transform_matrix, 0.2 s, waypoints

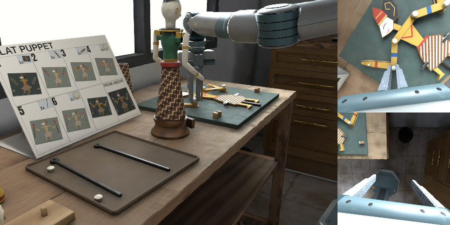R 416 -112 286, 0 0 -100, 0 -100 0, 128. L 651 483 48, 0 0 -100, -59 -81 0, 15. Base. Camera -30 1415 365, 62 -72 -31, -76 -65 0
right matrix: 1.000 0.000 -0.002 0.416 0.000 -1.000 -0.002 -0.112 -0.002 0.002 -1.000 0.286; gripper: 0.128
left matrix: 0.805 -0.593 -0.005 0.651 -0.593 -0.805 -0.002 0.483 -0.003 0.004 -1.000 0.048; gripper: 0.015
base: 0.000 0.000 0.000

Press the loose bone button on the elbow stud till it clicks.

left matrix: 0.805 -0.593 -0.004 0.651 -0.593 -0.805 -0.001 0.483 -0.003 0.004 -1.000 0.050; gripper: 0.000
